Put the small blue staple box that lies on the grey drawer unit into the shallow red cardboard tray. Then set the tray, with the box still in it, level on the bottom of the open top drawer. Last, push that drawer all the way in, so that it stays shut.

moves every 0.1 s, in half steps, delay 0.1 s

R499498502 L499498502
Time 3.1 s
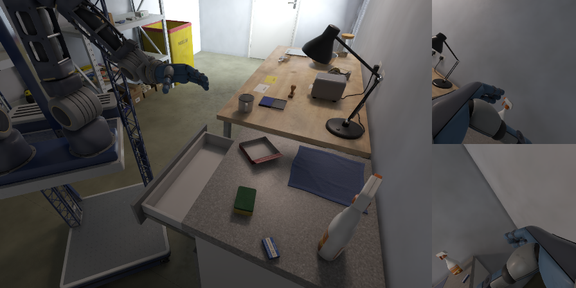C539 R383586295593514534534505406081t513490603i518589604m503590605r489590602e331512346 L481556376535512407407510466081t513510603i518411604m503411605r489410602e382501415

Lm500501500
Li498500500m500516499r500509501
Li496500500m500537488r500536496
Li496500500m501547468r502553473
Li497500500m502535463r502543457
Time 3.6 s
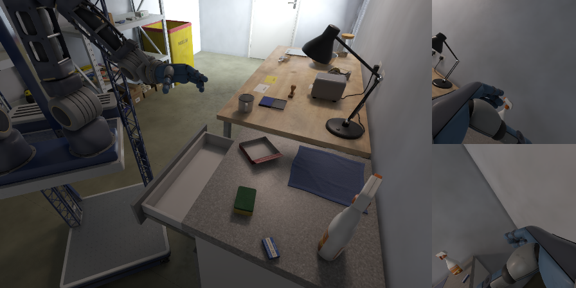C539 R383586295593514534534505406081t513490603i518589604m503590605r489590602e331512346 L482556376535512407407510466073t513510603i515411604m503439599r489435601e382501415

Lm501515474r502520463
hold
Lm500501495r500501494
Lm500500496r500500496
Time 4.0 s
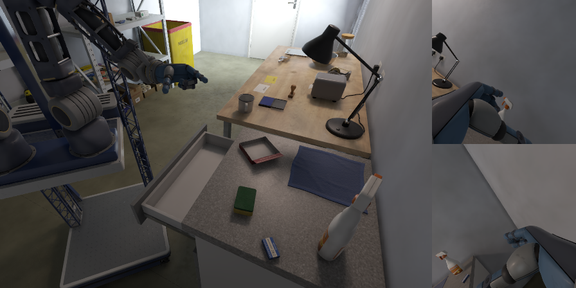C539 R383586295593514534534505406081t513490603i518589604m503590605r489590602e331512346 L482556376535512407407510466061t513511603i513411604m505463566r491467560e382501415

Lr500499496
L503502503
L513506500501500503500
L523510499503498505500
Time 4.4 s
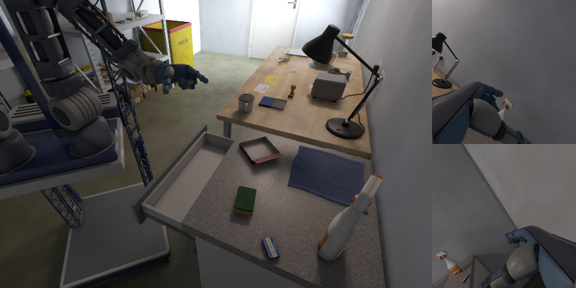C539 R383586295593514534534505406081t513490603i518589604m503590605r489590602e331512346 L482556376535512407406510466061t513511603i513411604m505463563r491466555e382501415

L533516496503498505500
L542522495504500506500
L551530492506500506500
L556536489508498507500
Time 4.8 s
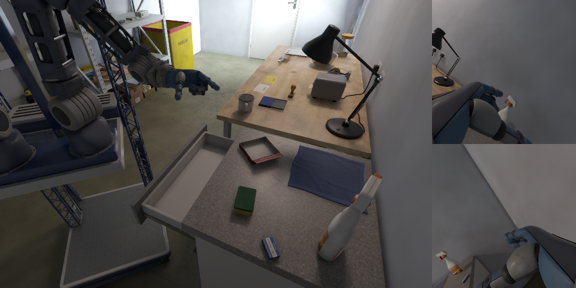C539 R383586295593514534534505406081t513490603i518589604m503590605r489590602e331512346 L490561375535516408406507466061t513511603i513411604m505463563r491466555e390501411

L561542487510498509500
L566550484510498509500e576518456
L570558481511498510500e581526447
L569566476514500509500e581532445
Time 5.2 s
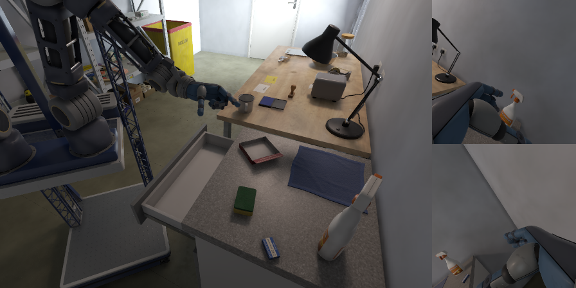C539 R383586295593514534534505406081t513490603i518589604m503590605r489590602e331512346 L504571371534525410406503465061t513511603i513411604m505463563r491466555e405504404

L567572476514500509500e582540443
L566578473514500509500e579548440
L563584468516500509500e574554436
L559588469518502508500e570560435
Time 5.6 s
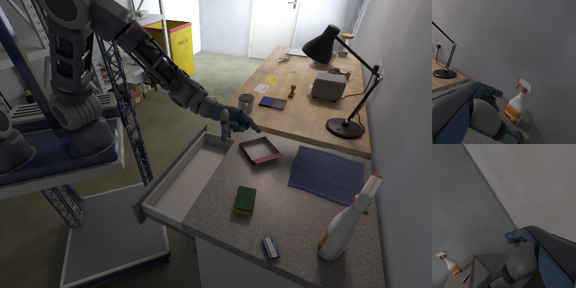C539 R383586295593514534534505406081t513490603i518589604m503590605r489590602e331512346 L521591364531539413406500466061t513511603i513411604m505463563r491466555e427516388

L552590464517504506500e564566435
L545590464517504506500e557570437
L539590464517504506500e547570440
L532588466515504505500e542570444
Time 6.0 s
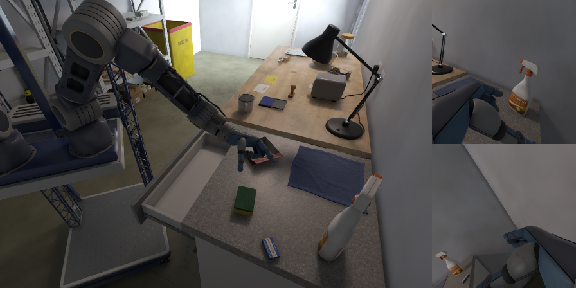C539 R383586295593514534534505406081t513490603i518589604m503590605r489590602e331512346 L530608357527550418405500469061t513511603i513411604m505463563r491466555e437527378

L525584468515506505500e534572448
L521578469513506504500e526568452
L515572473513506504500e522562459
L510564476512506502500e516554465
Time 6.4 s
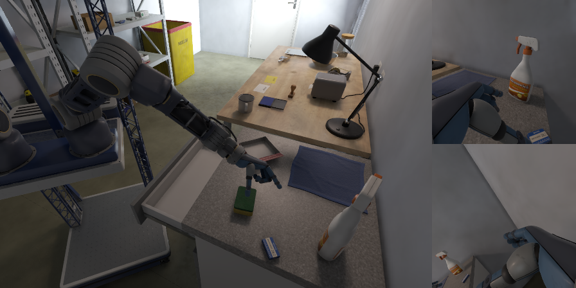C539 R383586295593514534534505406081t513490603i518589604m503590605r489590602e331512346 L535627350521559422404500473061t513511603i513411604m505463563r491466555e445542367

L506554481510504501500e511548472
L505542485506504502500e508540477
L502530488504504501500
L500518494504502501500
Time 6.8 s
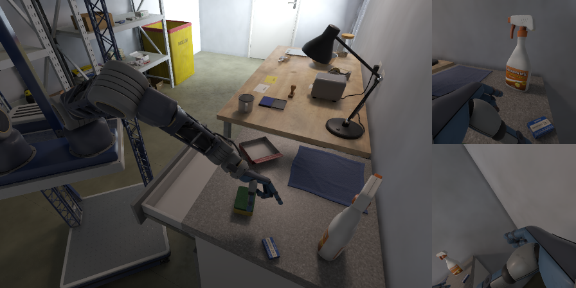C539 R383586295593514534534505406081t513490603i518589604m503590605r489590602e331512346 L537638346517565426403500477061t513511603i513411604m505463563r491466555e448552360

L499506497
hold
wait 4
L499496504
hold
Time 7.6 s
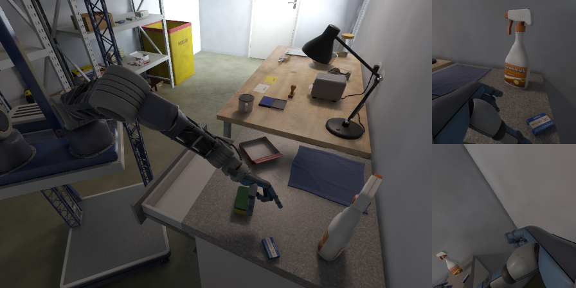C539 R383586295593514534534505406081t513490603i518589604m503590605r489590602e331512346 L537640345517566427403500477061t513511603i513411604m505463563r491466555e448554359

hold
L498500499t500499500i500501500
L501508485t500488501i500511501
L503520465t500486501i500515501
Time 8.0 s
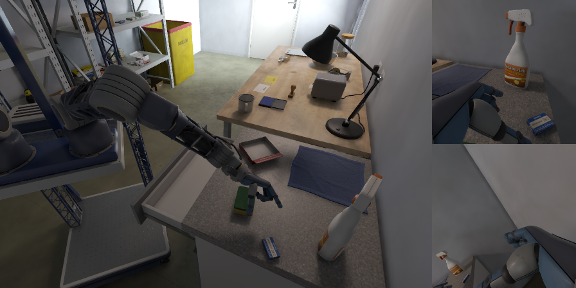C539 R383586295593514534534505406081t513490603i518589604m503590605r489590602e331512346 L537640345517566427403500477059t513509604i513413604m505463563r491466555e448554359

L504530449t500486501i500515501
L507536441t500497500i500503500e494544466
L506542445501498498500t500489500i500510500m500500498r500500499e496550467
L504544455t500495500i500503500m501500500r501500500e498548474
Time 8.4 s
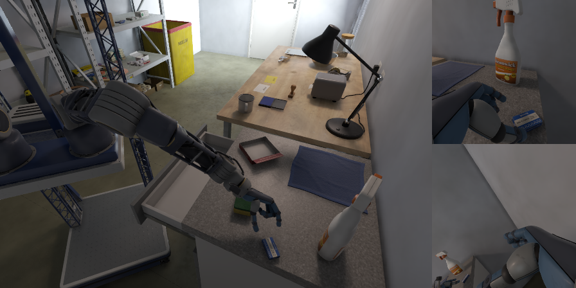C539 R383586295593514534534505406081t513490603i518589604m503590605r489590602e331512346 L538648333517566427403500477038t513496605i513427605m505463563r491466555e448561355

L504538470t500489500i500511500m500500499e503542484
L502534480t499500500i500499500m500500501r500500501e504538489
L502526488t500501500e503528492
L501518492e502522494
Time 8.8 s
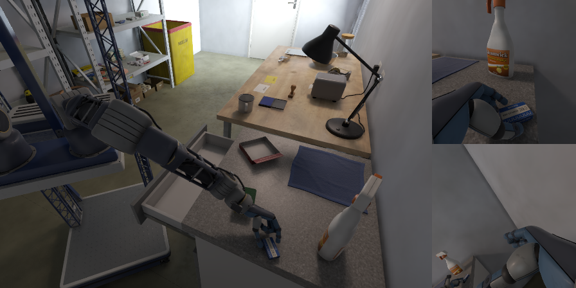C539 R383586295593514534534505406081t513490603i518589604m503590605r489590602e331512346 L539656327518566427403500477027t512488605i513434606m505463562r492466555e448570351

L499508497
L498502499
Lt499501500
Lt498501500
Lt498495500i499505500
hold
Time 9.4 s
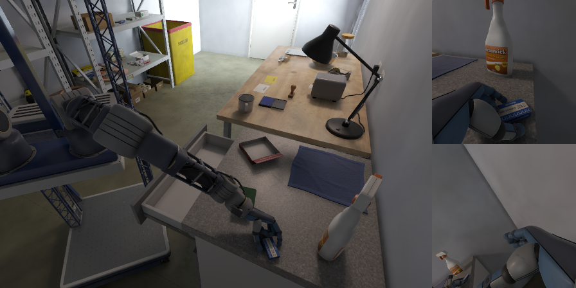C539 R383586295593514534534505406081t513490603i518589604m503590605r489590602e331512346 L539658326518566427403500476030t514490605i513431605m505463563r492466556e448572350

Lt499495500
Lt499496500i500505500
Lt499495500i500505500
Li500506500
Lt499495500i500506500
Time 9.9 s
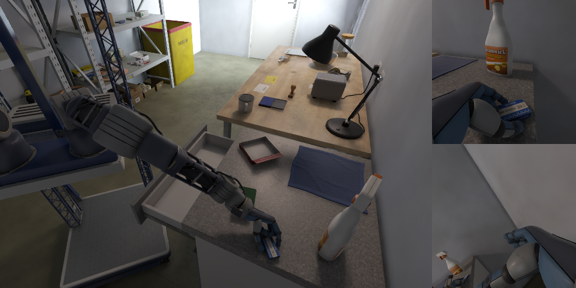C539 R383586295593514534534505406081t513490603i518589604m503590605r489590602e331512346 L539658326518566427403501476022t514485605i513436606m505463563r492466556e448572350

Lt499494500i500506500
Li500506499
Lt499496499m500500499
Lt499492498i501509498m500500498r500500498
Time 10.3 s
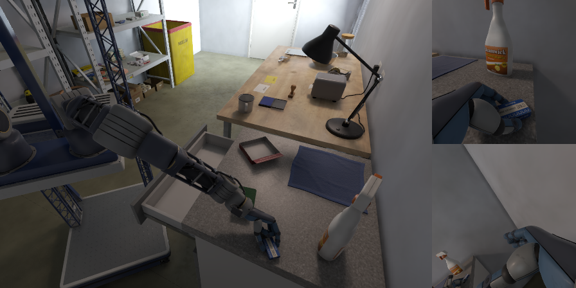C539 R383586295593514534534505406081t513490603i518589604m503590605r489590602e331512346 L539658326518566427403501477017t514481605i513440606m505463563r492466556e448572350

Lt499488497i501513497m500500497
L499496502t499488497m500500497r500500497
L499474504t499487497i501513497m500500497
L499448510499498502500t500489497i501511497m500500497r500500498
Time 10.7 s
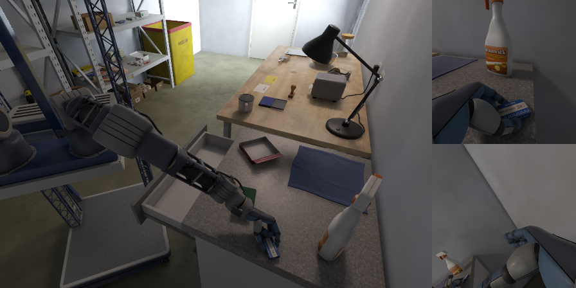C539 R383586295593514534534505406081t513490603i518589604m503590605r489590602e331512346 L539656326518566427403500476016t513480605i513441605m505463559r492466553e448571350

L501432530500490500500t501493498i501508498r500500498
L505434556500480500500t501494499i501507499m500500497r500500498e483446507
L505456582500472500500i501506499r500499498e485464501
L507482601500466500500m500500499e494484500
